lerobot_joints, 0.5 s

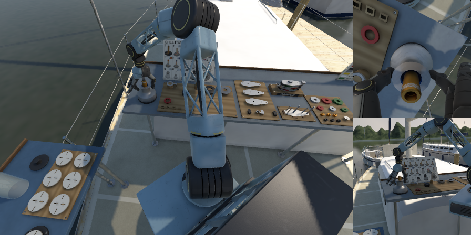R joints 31 44 35 90 -29 55 -57, 787 -97 93, 1 0 -100, 34 94 0, 84, tips 0 -56 178, 30 116 164, 0 51 180, -30 114 166. Torso joints 484. Base. Camera 2 161 770, 50 -34 -79, -56 -83 0
{"j1.pos": 30.8, "j2.pos": 43.8, "j3.pos": 35.0, "j4.pos": 90.3, "j5.pos": -29.3, "j6.pos": 54.8, "j7.pos": -56.6, "grip.pos": 55, "thumb_x.pos": 0.0, "thumb_y.pos": -55.6, "thumb_z.pos": 178.1, "index_x.pos": 30.3, "index_y.pos": 116.3, "index_z.pos": 164.3, "middle_x.pos": 0.0, "middle_y.pos": 51.5, "middle_z.pos": 179.6, "ring_x.pos": -30.3, "ring_y.pos": 113.6, "ring_z.pos": 166.0, "t1.pos": 484.4, "forward.pos": 0.0, "left.pos": 0.0, "turn_left.pos": 0.0}

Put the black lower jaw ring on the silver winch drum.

{"j1.pos": 31.5, "j2.pos": 41.4, "j3.pos": 36.0, "j4.pos": 89.1, "j5.pos": -27.6, "j6.pos": 58.1, "j7.pos": -58.0, "grip.pos": 63, "thumb_x.pos": 0.0, "thumb_y.pos": -60.6, "thumb_z.pos": 176.1, "index_x.pos": 30.3, "index_y.pos": 125.3, "index_z.pos": 157.0, "middle_x.pos": 0.0, "middle_y.pos": 58.1, "middle_z.pos": 178.1, "ring_x.pos": -30.3, "ring_y.pos": 123.6, "ring_z.pos": 158.0, "t1.pos": 484.5, "forward.pos": 0.1, "left.pos": 0.0, "turn_left.pos": 0.0}
